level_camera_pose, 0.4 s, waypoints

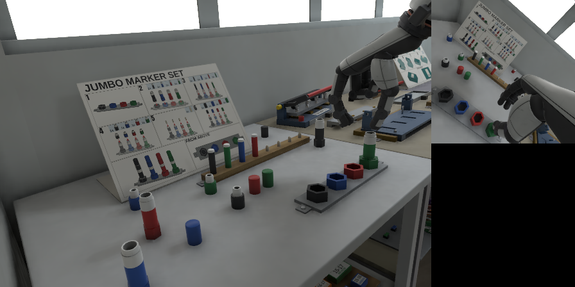R 304 188 632, 0 100 2, -65 -1 76, 42, tips 21 35 176, 34 98 178, 9 98 178, -14 57 94, -30 55 84. Base. Camera 1167, -3 32 95, 100 10 0
R576547408500600502435499576042t500500500i500500500m500500500r500500500l500500500 B500500500

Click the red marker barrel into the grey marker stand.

R538546392500600502435499576042t499500500
